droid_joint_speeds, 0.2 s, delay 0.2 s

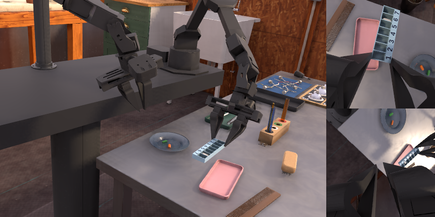R joints 49 24 89 5 48 64, 395 -72 183, 17 29 -94, 28 90 32, 13. L joints 30 43 80 37 43 103, 506 119 82, 7 -51 -86, -99 -13 0, 35. Camera 930 -585 489, -62 68 -38, 71 70 9

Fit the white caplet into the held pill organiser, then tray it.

[0.00, -0.08, 0.09, 0.00, 0.00, 0.00, 0.81, -0.04, 0.21, -0.06, 0.06, -0.26, 0.09, 0.55]
